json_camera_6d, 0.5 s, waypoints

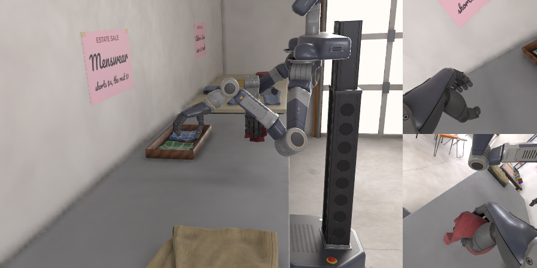R 252 -6 1631, 4 96 29, -5 29 -95, 32, tips 15 24 124, 20 70 125, 4 72 125, -12 67 122, -28 68 109. L -52 -2 1374, -21 93 30, 98 20 6, 51, tips 15 -14 124, 21 -80 126, 4 -79 125, -13 -80 122, -27 -82 110. Base. Camera 1357, -5 -95 -30
{"right": {"position": [0.252, -0.006, 1.631], "rotation": [0.998, -0.029, -0.057, -0.046, 0.295, -0.954], "gripper": 0.032, "thumb": [0.015, 0.024, 0.124], "index": [0.020, 0.070, 0.125], "middle": [0.004, 0.072, 0.125], "ring": [-0.012, 0.067, 0.122], "little": [-0.028, 0.068, 0.109]}, "left": {"position": [-0.052, -0.002, 1.374], "rotation": [0.006, -0.301, 0.954, 0.978, 0.201, 0.058], "gripper": 0.051, "thumb": [0.015, -0.014, 0.124], "index": [0.021, -0.080, 0.126], "middle": [0.004, -0.079, 0.125], "ring": [-0.013, -0.080, 0.122], "little": [-0.027, -0.082, 0.110]}, "base": [0.000, 0.000, 0.000]}

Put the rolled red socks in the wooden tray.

{"right": {"position": [0.215, -0.029, 1.664], "rotation": [0.950, 0.052, -0.307, -0.309, 0.278, -0.910], "gripper": 0.032, "thumb": [0.015, 0.025, 0.124], "index": [0.020, 0.070, 0.125], "middle": [0.004, 0.073, 0.125], "ring": [-0.012, 0.066, 0.122], "little": [-0.028, 0.068, 0.109]}, "left": {"position": [-0.052, -0.003, 1.374], "rotation": [0.006, -0.301, 0.954, 0.978, 0.201, 0.058], "gripper": 0.050, "thumb": [0.015, -0.014, 0.124], "index": [0.021, -0.080, 0.125], "middle": [0.004, -0.080, 0.125], "ring": [-0.013, -0.080, 0.122], "little": [-0.027, -0.082, 0.110]}, "base": [0.000, 0.000, 0.000]}
